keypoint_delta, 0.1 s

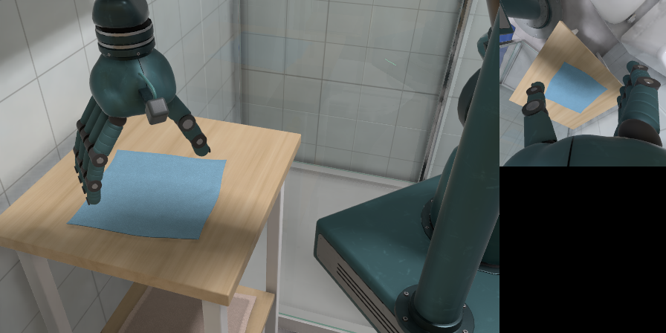R -133 355 506, 0 100 0, -89 0 -45, 126, tips 0 -76 145, 35 74 147, 12 74 147, -12 74 147, -35 74 147. Camera 543, 0 59 81, 100 1 0

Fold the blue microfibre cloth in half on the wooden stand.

hold
